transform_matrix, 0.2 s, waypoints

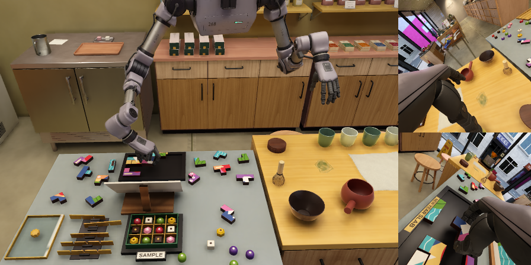R 386 -421 54, 1 0 -100, 26 96 1, 45, tips 15 15 124, 23 76 125, 5 75 126, -12 43 56, -28 40 51. L 419 321 311, 0 1 -100, -100 0 0, 96, tips 15 12 123, 26 -105 124, 5 -106 125, -16 -106 122, -40 -102 103. Base. Camera 1491 -407 953, -81 16 -57, 20 98 -1
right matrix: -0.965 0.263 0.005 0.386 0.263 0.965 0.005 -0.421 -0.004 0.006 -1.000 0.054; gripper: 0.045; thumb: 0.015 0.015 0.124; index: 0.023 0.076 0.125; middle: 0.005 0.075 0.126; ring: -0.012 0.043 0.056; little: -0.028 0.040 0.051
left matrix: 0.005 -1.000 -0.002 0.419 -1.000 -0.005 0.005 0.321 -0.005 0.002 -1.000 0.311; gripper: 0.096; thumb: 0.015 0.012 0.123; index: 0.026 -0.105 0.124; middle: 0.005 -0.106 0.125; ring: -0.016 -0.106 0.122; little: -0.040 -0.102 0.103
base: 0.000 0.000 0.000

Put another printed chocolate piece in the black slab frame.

right matrix: -0.983 0.186 -0.001 0.404 0.186 0.983 -0.001 -0.405 0.001 -0.001 -1.000 0.047; gripper: 0.030; thumb: 0.016 0.026 0.123; index: 0.023 0.071 0.125; middle: 0.005 0.070 0.124; little: -0.028 0.041 0.051
left matrix: 0.004 -1.000 -0.002 0.419 -1.000 -0.004 0.004 0.321 -0.004 0.002 -1.000 0.311
